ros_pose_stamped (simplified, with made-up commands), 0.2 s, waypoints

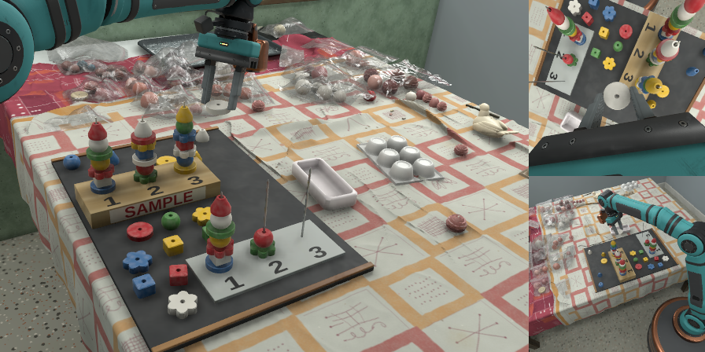R 596 436 220, -23 -25 -94, -75 66 1, 46. Camera 337 -487 636, 31 80 -52, 94 -33 7
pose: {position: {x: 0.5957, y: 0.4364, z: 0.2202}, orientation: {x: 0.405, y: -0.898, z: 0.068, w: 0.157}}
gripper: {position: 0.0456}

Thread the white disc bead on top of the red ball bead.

pose: {position: {x: 0.6064, y: 0.3589, z: 0.2148}, orientation: {x: 0.484, y: -0.857, z: 0.088, w: 0.152}}
gripper: {position: 0.0376}
